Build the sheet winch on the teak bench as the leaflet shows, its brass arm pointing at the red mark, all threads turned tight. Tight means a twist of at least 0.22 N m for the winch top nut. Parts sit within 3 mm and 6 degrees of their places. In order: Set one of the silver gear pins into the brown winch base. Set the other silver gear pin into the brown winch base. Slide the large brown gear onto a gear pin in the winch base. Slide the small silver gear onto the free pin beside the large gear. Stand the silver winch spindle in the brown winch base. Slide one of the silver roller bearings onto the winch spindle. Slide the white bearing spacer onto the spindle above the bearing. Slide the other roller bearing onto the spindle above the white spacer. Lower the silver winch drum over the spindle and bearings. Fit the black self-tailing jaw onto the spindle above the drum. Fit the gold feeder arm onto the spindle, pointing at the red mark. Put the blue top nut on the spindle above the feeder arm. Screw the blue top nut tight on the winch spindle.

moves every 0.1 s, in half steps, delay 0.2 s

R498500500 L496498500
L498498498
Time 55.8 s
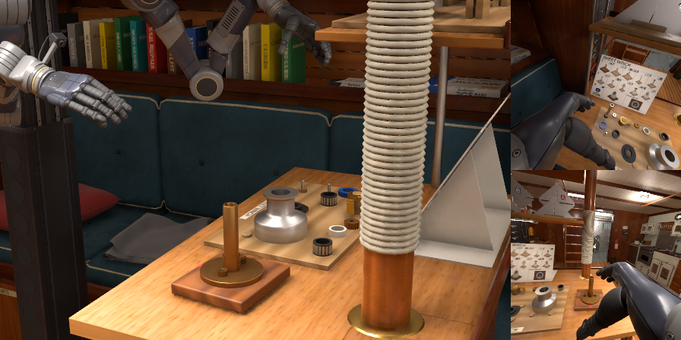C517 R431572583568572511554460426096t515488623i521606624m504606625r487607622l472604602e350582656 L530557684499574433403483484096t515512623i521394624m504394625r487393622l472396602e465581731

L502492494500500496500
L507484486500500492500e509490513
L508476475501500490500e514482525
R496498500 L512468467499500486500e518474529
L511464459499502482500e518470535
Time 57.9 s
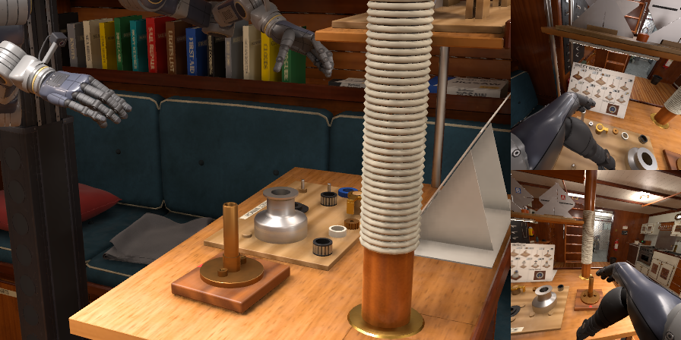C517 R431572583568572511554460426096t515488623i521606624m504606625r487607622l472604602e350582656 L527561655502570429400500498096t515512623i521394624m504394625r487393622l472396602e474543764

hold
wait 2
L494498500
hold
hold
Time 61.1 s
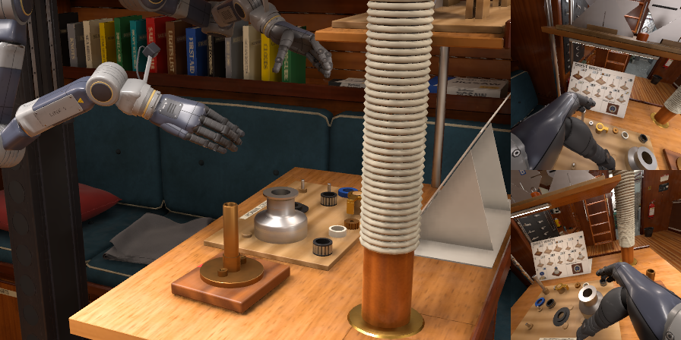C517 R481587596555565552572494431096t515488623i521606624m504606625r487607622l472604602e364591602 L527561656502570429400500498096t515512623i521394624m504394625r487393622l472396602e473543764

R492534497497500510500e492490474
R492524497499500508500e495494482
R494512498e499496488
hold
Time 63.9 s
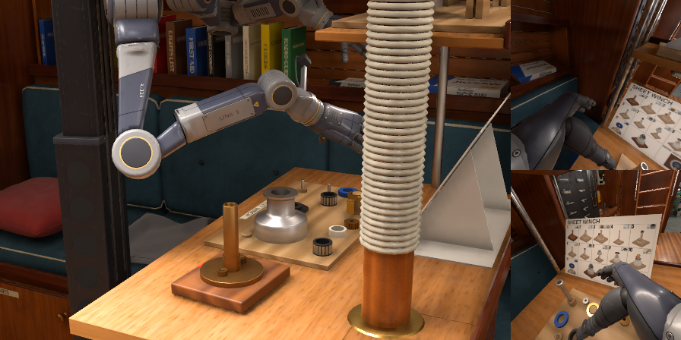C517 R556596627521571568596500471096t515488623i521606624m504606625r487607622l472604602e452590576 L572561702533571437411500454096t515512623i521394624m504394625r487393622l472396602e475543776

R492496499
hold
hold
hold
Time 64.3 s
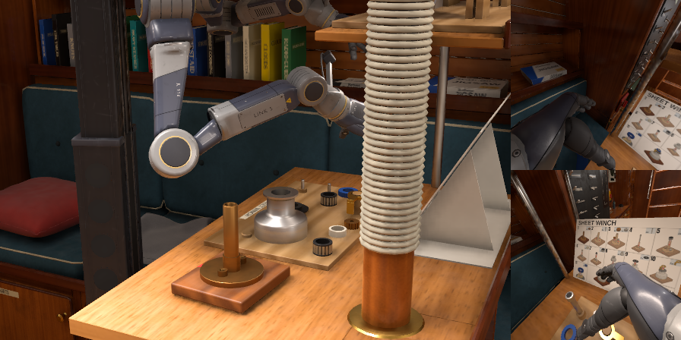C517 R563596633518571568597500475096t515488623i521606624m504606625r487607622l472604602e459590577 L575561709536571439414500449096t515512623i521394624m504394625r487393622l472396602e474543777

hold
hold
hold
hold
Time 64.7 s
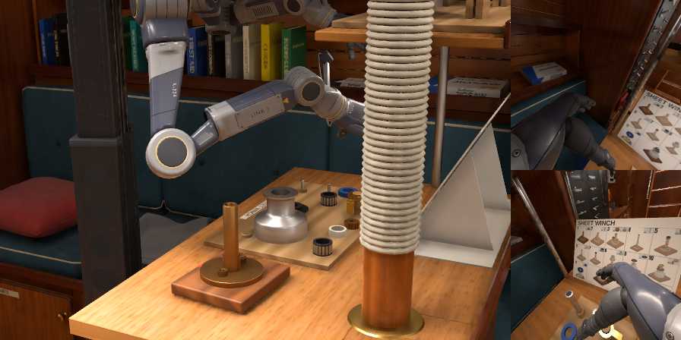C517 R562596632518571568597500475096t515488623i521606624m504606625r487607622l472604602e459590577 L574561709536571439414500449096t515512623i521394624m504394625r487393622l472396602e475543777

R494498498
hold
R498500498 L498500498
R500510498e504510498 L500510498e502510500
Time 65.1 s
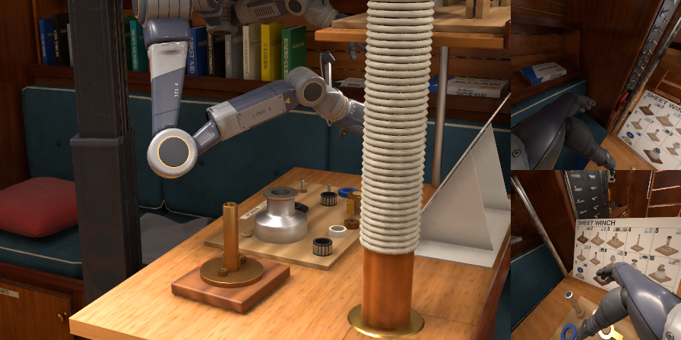C517 R562596632518571568597500475096t515488623i521606624m504606625r487607622l472604602e459590577 L574561709536571439414500449096t515512623i521394624m504394625r487393622l472396602e475543777

R500526498e502526498 L500526498e502526500
R498536500e502538498 L498536498e502538500
R496534500e502538498 L496534498e502538500
R496524498e502528498 L496522500e502526500
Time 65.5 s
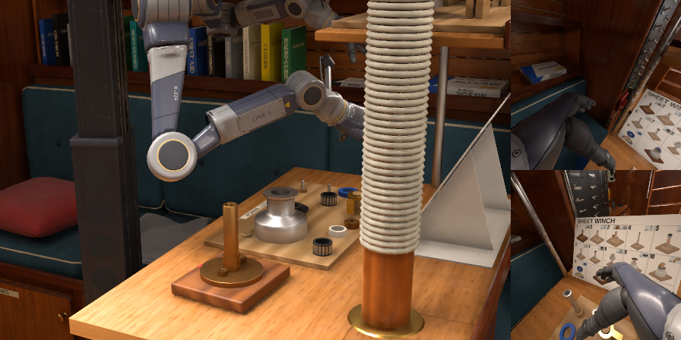C517 R563600632518571568597500475096t515488623i521606624m504606625r487607622l472604602e459595577 L575565709536571439414500449096t515512623i521394624m504394625r487393622l472396602e475548777

L498508500
R498500498
hold
hold
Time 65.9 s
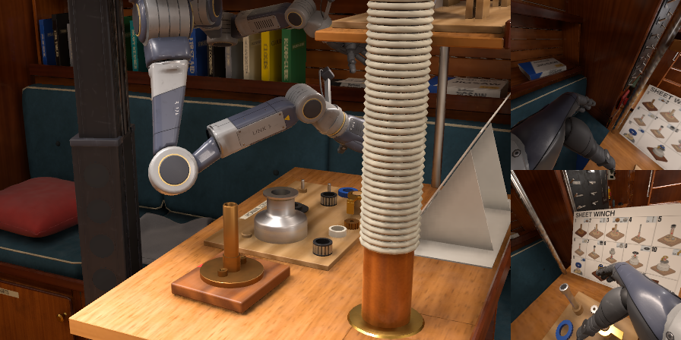C517 R562604632518571569597500475096t515488623i521606624m504606625r487607622l472604602e459598577 L574569709536571439414500449096t515512623i521394624m504394625r487393622l472396602e475551777

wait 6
Rm500498500
Ri498500500m500481499r500489501l500498501
Ri496500500m500456485r500458494l502476507
Ri495500500m502445462r502436467l506446496
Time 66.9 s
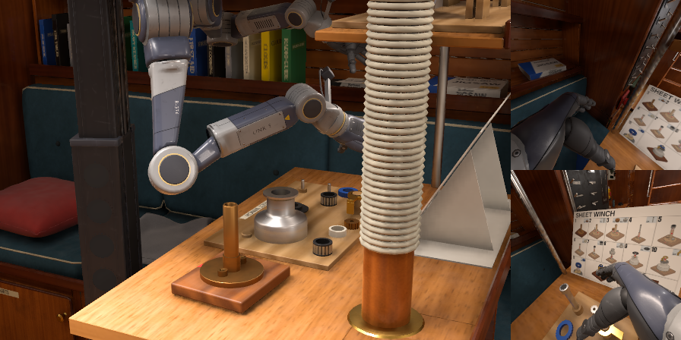C517 R562604632518571568597500475096t515488623i521606624m504601625r487604622l472604603e459598577 L574570709536571439414500449096t515512623i521394624m504394625r487393622l472396602e475551777

Rm502458456r503449447l507439468
Ri498500500m502482468r502476456l504462454
Rl502488463
Rm500499494l500500483
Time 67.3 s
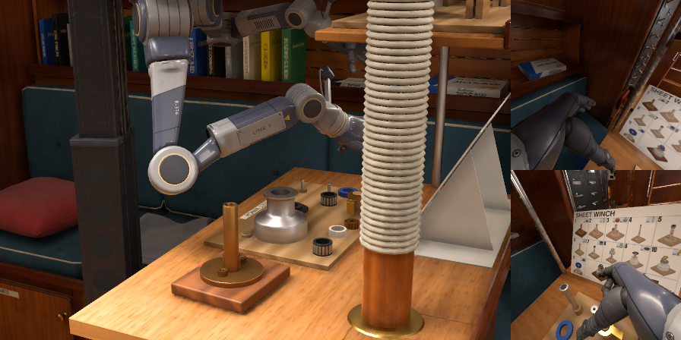C517 R562604632518571568597500475071t515488623i516604624m506544582r490540574l478538577e459598577 L574570709536571439414500449096t515512623i521394624m504394625r487393622l472396602e475551777

Rt500501500i500499500m500500496r500501495l501500494
R494498500498500500500t500509501i500491501
R488496505494502502500t500513501i500488501
R481500513488506503500t500515501i500485501
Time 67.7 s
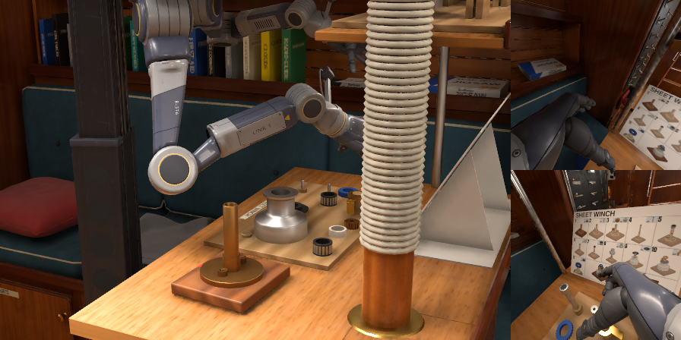C517 R562604632518571568597500475068t515490624i516602625m506544575r490540567l479539560e459598577 L575570709536571439414500449096t515512623i521394624m504394625r487393622l472396602e475551777

R475504520484508503500t500513500i500486500
R468510530482508505500t500513500i500487500
R460516539480510507500t500514500i500488500
R455520543478512507500t500513500i500488500
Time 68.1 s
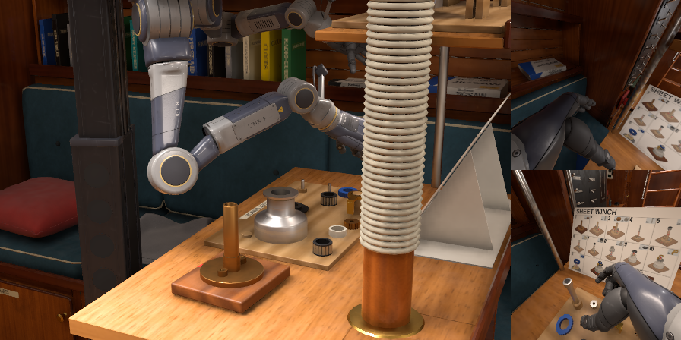C517 R557606637519579559595500470041t515508624i516583625m506544575r490540566l479539559e458600582 L574570709536571439414500449096t515512623i521394624m504394625r487393622l472396602e475551777

R453522545476512507500t500510500i500488500
R451524543477510509500t500509500i500488500
R448522539477510509500t500508500i499496500
R448522535477512509500t500505500i499495500
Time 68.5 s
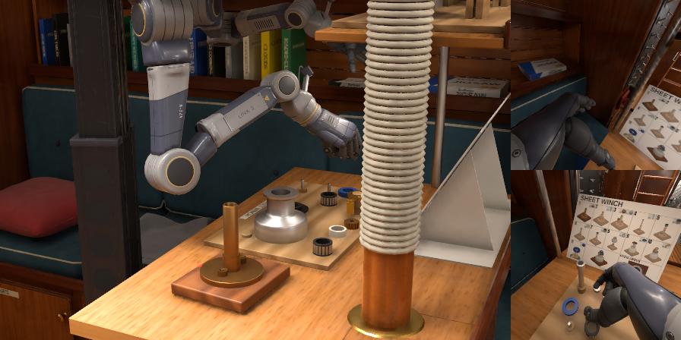C517 R547611646518588543592500461020t515522624i516569625m506544575r490540566l479539559e459602589 L574570709536571439414500449096t515512623i521394624m504394625r487393622l472396602e475551777

R448522533477512511500t500503500
R448522533479512511500i500498500
R448522533481510511500t501512497i502488497m500500498r500500498l500501499
R452522529481510511500t500502500i500499500m500499500r500499500l500501500 L496498498
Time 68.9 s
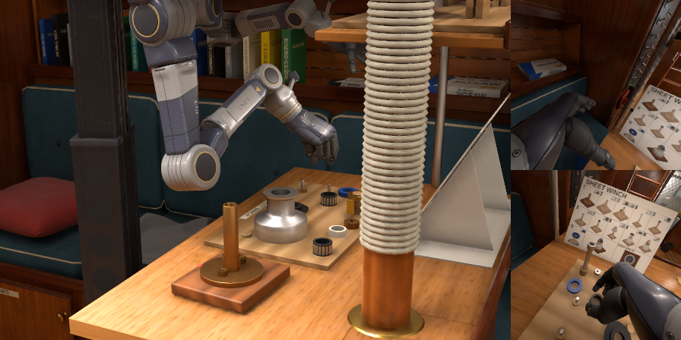C517 R536616653514596526588500453013t515527624i515565626m506544575r490540566l479539559e470600590 L575570709536571439414500449096t515512623i521394624m504394625r487393622l472396602e475551777

R459522525485508509500t500508498i501492498m500500499r500500499l500500499
R469520520489506509500t499496501i499506501m500500501r500500501l500500501
R477520515490504507500
R485518513492504504500
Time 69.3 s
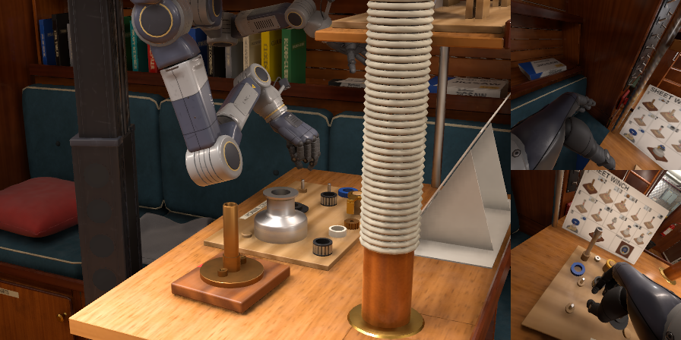C517 R528621659508599513585500447002t515534623i516559624m506544574r490540565l479539559e480598596 L574570709536571439414500449096t515512623i521394624m504394625r487393622l472396602e475551777

R491518511494502504500
R494516506496502504500
R496514504
R496510504
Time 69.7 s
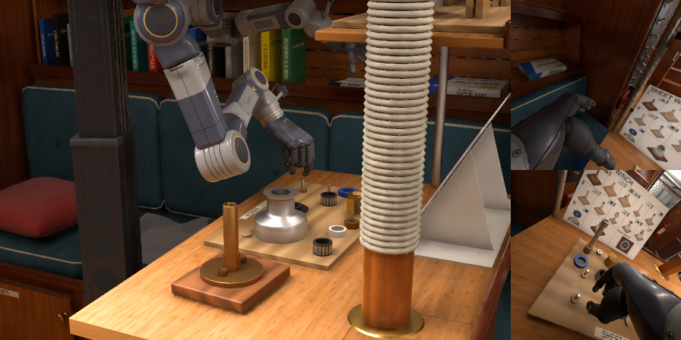C517 R526625661505600508583500445009t515530624i515564625m506544574r490540566l478539560e483597599 L574570709536571439414500449096t515512623i521394624m504394625r487393622l472396602e475551777

R498508502500500500500
R498506500
hold
hold
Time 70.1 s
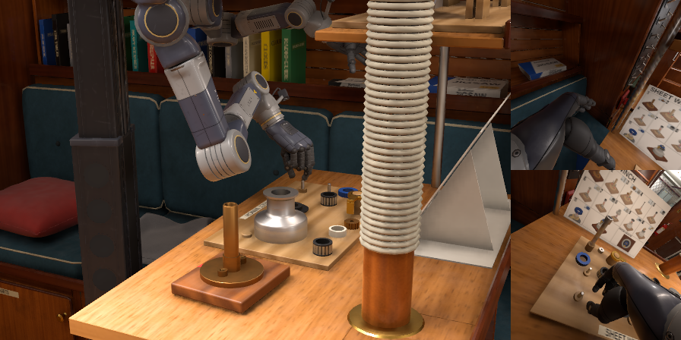C517 R526627662505600508583500444009t515529624i515564625m506544574r490540566l478539560e483597600 L574570709536571439414500449096t515512623i521394624m504394625r487393622l472396602e475551777

R500500500
R504510506e514494503
R507520510
R509522511
R507518510
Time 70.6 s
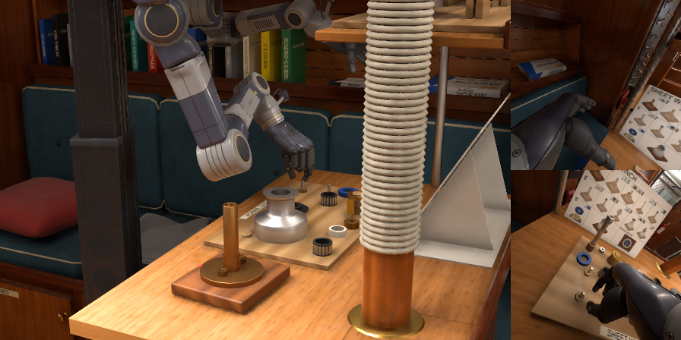C517 R526629663505600508583500445009t515529624i515564625m506544574r490540566l478539560e484597600 L574570709536571439414500449096t515512623i521394624m504394625r487393622l472396602e475551777

R504512508500500500500
R502510504
hold
R498500500
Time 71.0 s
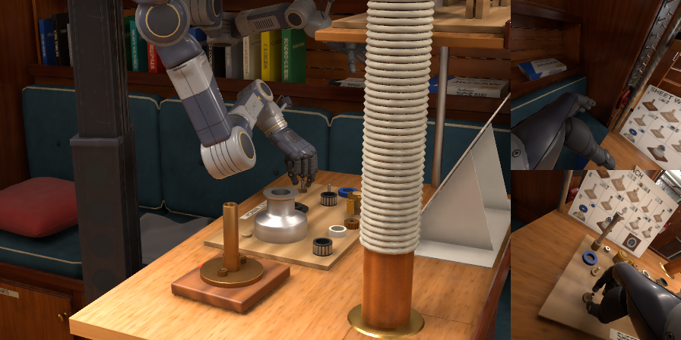C517 R528633666505600507583500444009t515529624i515564625m506544574r490540566l478539560e486596602 L574570709536571439414500449096t515512623i521394624m504394625r487393622l472396602e475551777

hold
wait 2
Rt500505500i500497500
R498498498
Ri500496500
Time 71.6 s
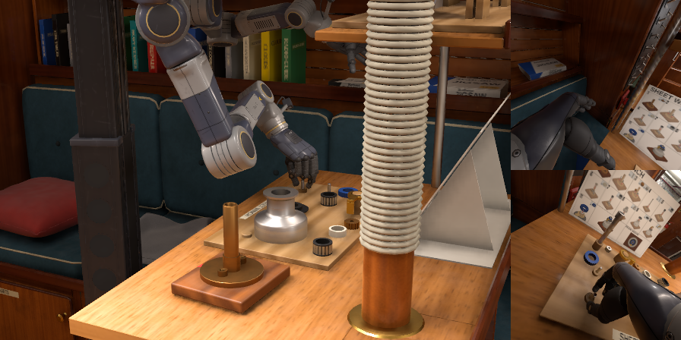C517 R528634666505600507583500444009t515530624i515564625m506544574r490540566l478539560e486596602 L574570709536571439414500449096t515512623i521394624m504394625r487393622l472396602e475551777

Rt500504500i500496500
R498498498i500496500
Rt501500500i500499500
Rt501510497i502490497m500500498r500500499l501500499
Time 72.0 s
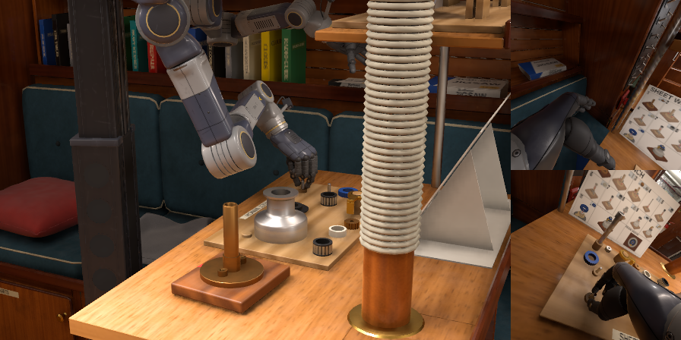C517 R528633666505600507583500444001t515535624i516559625m506544574r490540566l478539560e486596602 L574570709536571439414500449096t515512623i521394624m504394625r487393622l472396602e475551777

Rt502522491i504478491m500500497r500500497l500500497
Rt504533484i506469483m500500497l501500497
Rt504530485m500500497r500500497
Rt504528486i505473485m500500497r500500497l501501498
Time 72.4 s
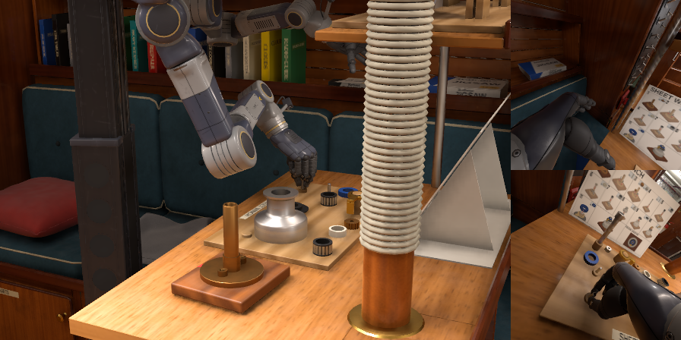C517 R528633666505600507583500444000t515539623i517555625m506544572r490540564l479540558e486596602 L574570709536571439414500449096t515512623i521394624m504394625r487393622l472396602e475551777

Rt504525488i504476487m500500497l501500498
Rt503518493i503482492
Rt501506498i501494498m500500501r500500501l500500501
Rt500499500i499500500m500500502
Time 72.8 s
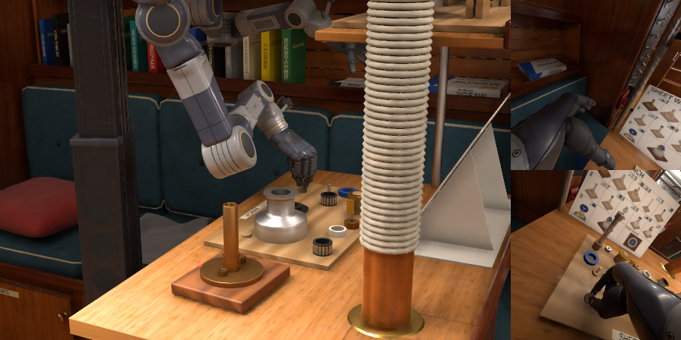C517 R528633666505600507583500444000t515540623i517555625m506544569r490540561l479540555e486596602 L574570709536571439414500449096t515512623i521394624m504394625r487393622l472396602e475551777

Rt500498500i499502500
Rt500497500i499503500
Rt500496500i500504500
Rt500494500i499506500m500500502r500500502l500500501
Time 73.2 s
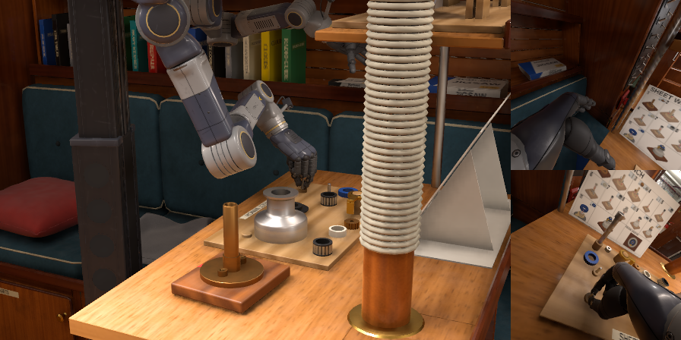C517 R528633666505600507583500444000t514537624i516558625m506544570r490540563l479540556e486596602 L574570709536571439414500449096t515512623i521394624m504394625r487393622l472396602e475551777

Ri499504500l500499502
Rt501496501m500500502r500500502l500499503
Ri500501501m500500502r500500502l500500502
Rl500500501
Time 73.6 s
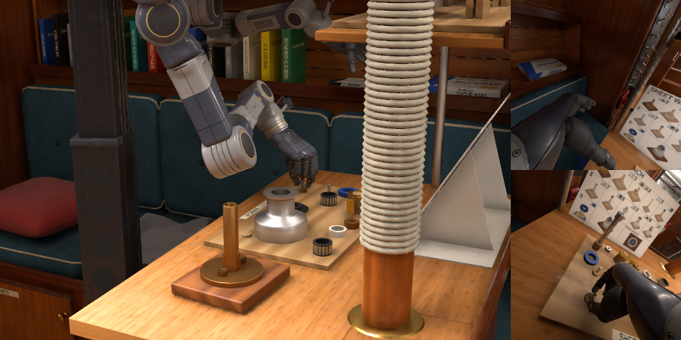C517 R528633666505600507583500444007t514531624i516563625m506544572r490540564l479539558e486596602 L574570709536571439414500449096t515512623i521394624m504394625r487393622l472396602e475551777

Ri500501500
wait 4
R500498496
hold
R498498498498500500500
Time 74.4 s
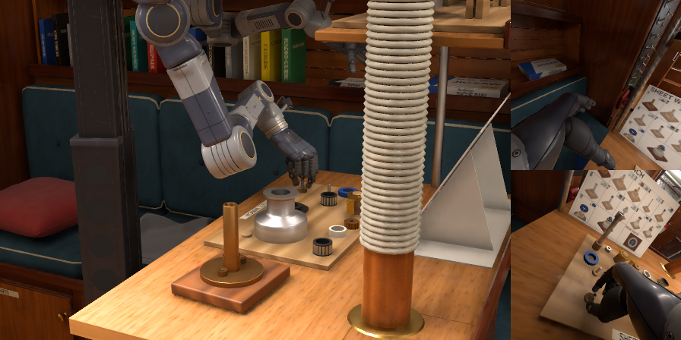C517 R528633666505600507583500444009t515530624i516564625m506544574r490540566l478539559e486596602 L574570709536571439414500449096t515512623i521394624m504394625r487393622l472396602e475551777

hold
R498498498500500500500
hold
hold
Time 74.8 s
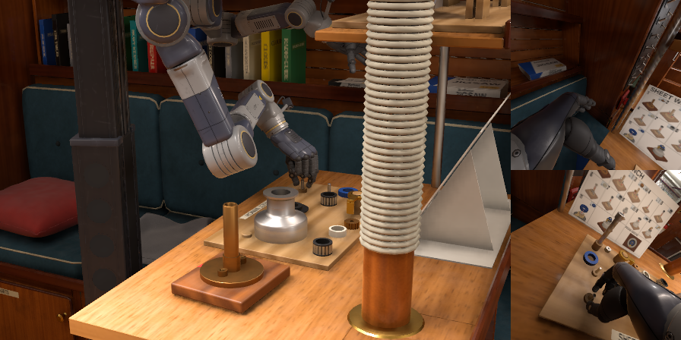C517 R528633666505600507583500444009t515530624i516564625m506544574r490540566l478539559e486596602 L574570709536571439414500449096t515512623i521394624m504394625r487393622l472396602e475551777

Rt500505500i500497500
Ri500496500
Rt500505500
Rt500504500i500496500
Rt500501500i500499500
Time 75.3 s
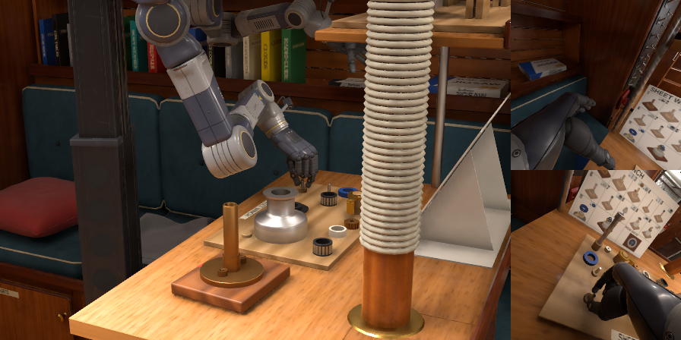C517 R528633666505600507583500444003t515534625i516561625m506544574r490540566l478539559e486596602 L574570709536571439414500449096t515512623i521394624m504394625r487393622l472396602e475551777

Rt501511497i502490497m500499499r500500499l501500499
Rt499501500i500498500m500499500r500500501l501500500
Rt500510497i501491497m500500499r500500499
Rt502520492i503481492m500500497r500500497l500500498
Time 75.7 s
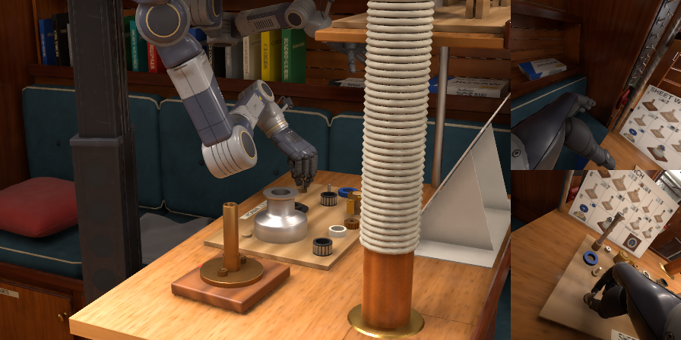C517 R528633666505600507583500444000t515538624i516557625m506543573r490540565l479539559e486596602 L574570709536571439414500449096t515512623i521394624m504394625r487393622l472396602e475551777

Rt503525488i504477488
Rt503521491i504480491m500500497r500500497l501500497
Rt502516494i502484494m500500497r500500497l501501498
Rt503509497i501491497m500500497l501501498
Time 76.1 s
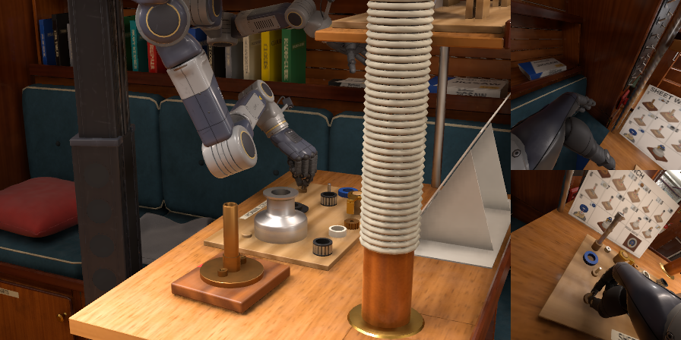C517 R528633666505600507583500444000t514540623i517555624m506544571r490540563l479539557e486596602 L574570709536571439414500449096t515512623i521394624m504394625r487393622l472396602e475551777

Rt503506498i501493498m500500497r500500497l500500498
Rt503505498i501495498m500500497r500500497l500500498
Rt502505499m500500497l500500498
Rt501504499i501496499r500501498l500501498
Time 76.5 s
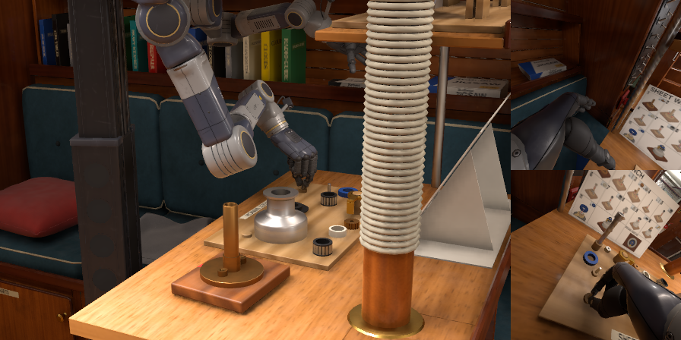C517 R528633666505600507583500444000t515539624i516556625m506544567r490540559l479540554e486596602 L574570709536571439414500449096t515512623i521394624m504394625r487393622l472396602e475551777

Rt501505499m500501498
Rt501506498r499502499
hold
Rt501505499m500500501
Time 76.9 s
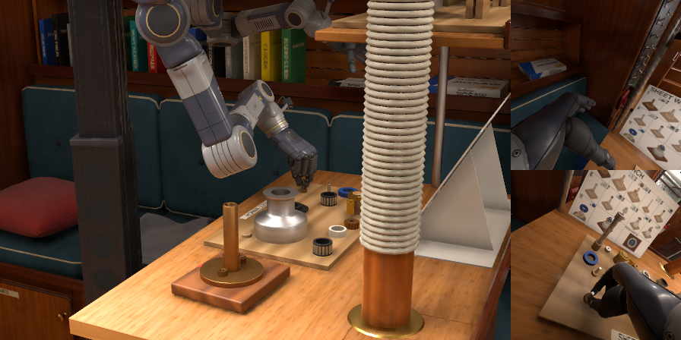C517 R528633666505600507583500444000t516539624i517556625m507545564r490541557l479541552e486596602 L574570709536571439414500449096t515512623i521394624m504394625r487393622l472396602e475551777

Rt501503500i500496499m500499502r500501501l500500501
Ri500497499r500500502l500500502
Rt501503499m500499502r500500502
Rm500500502
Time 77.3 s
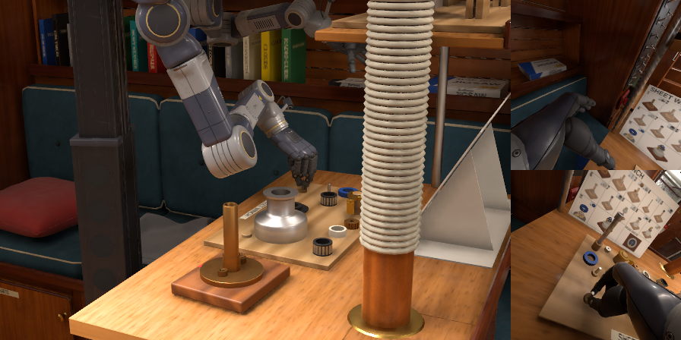C517 R528633666505600507583500444000t516538625i516556625m507544566r490542559l478541553e486596602 L574570709536571439414500449096t515512623i521394624m504394625r487393622l472396602e475551777

hold
Ri500498499r500500501l501499501
Rt500502499m500500501r500499502
Rm500500502l501499501
Rt501503499i501496499m500500501
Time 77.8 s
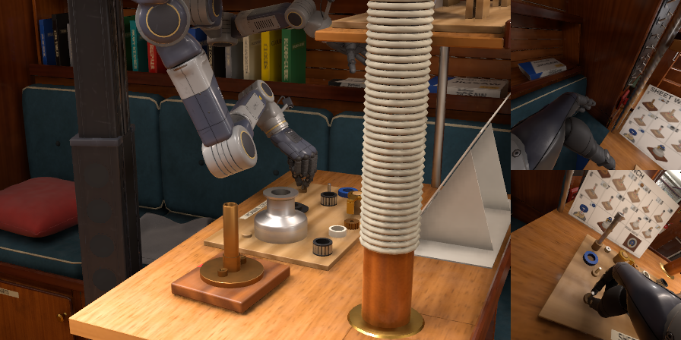C517 R528633666505600507583500444000t516538624i516557625m507544568r490541560l479540555e486596602 L574570709536571439414500449096t515512623i521394624m504394625r487393622l472396602e475551777

Rt501505499
Rt501506498i501494498m500500498r500501498l500501499
Rt501505499i501496499
Rt500501500i500499500m500500499r500500499l500500499
